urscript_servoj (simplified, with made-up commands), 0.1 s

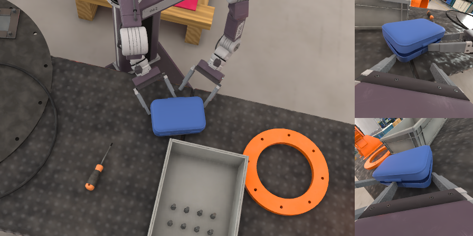R joints 24 83 134 157 94 -1, 437 -244 39, 87 4 -50, -8 -97 -22, 110. L joints -15 77 96 119 52 7, 468 -109 30, 26 -78 -57, -95 -31 -1, 110. Torso joints 844. Camera 999 -709 1576, -28 29 -91, 55 83 9
right: servoj([0.4154, 1.4549, 2.3300, 2.7428, 1.6382, -0.0179])
right: rq_move(0)
left: servoj([-0.2636, 1.3421, 1.6728, 2.0803, 0.9049, 0.1184])
left: rq_move(0)
set_torso([0.844])

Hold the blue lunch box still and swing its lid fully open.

right: servoj([0.4210, 1.4389, 2.3332, 2.6920, 1.6021, 0.0004])
left: servoj([-0.2590, 1.3622, 1.6137, 1.9632, 0.9035, 0.1891])
